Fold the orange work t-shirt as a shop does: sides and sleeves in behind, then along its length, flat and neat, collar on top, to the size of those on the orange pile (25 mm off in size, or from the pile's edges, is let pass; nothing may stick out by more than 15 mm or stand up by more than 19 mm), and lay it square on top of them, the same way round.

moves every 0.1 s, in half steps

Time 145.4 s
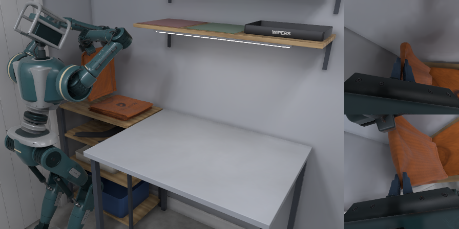C522 R373603755482560578562568462008e440565663 L398603797489556582562568462007e333557735

R473500517505500509500 L472502516504500507500e479504531
R472502516505500509500 L473502517505500509500e479506528
R472502516506500508500 L473502517505500509500e481508527
R472502516508498509500e486496517 L473504515505500509500e482508528
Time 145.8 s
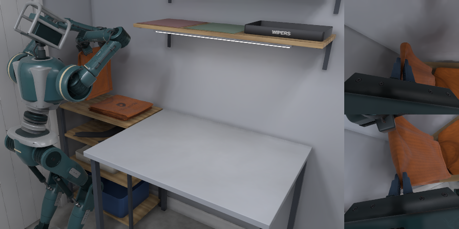C522 R367603759479556580558573465008e437564668 L392603801486552584558573464007e328559741

R475508513505498509500e489498517 L473510515505500509500e482510531
R478514511504500507500e491504521 L478514514506498508500e485514528
R485516510502500506500 L485514510505500506500e491514523
R491512505504500505500 L492512506e494512515
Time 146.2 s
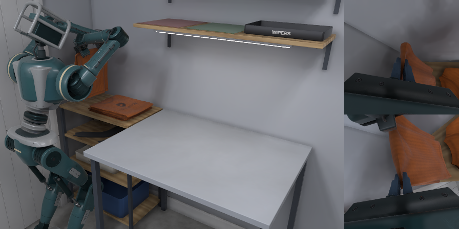C522 R362606762475552582555577467008e435565671 L387606804483549586554577467007e325561748

R496506501 L496506501501500502500e498506507
hold
hold
hold
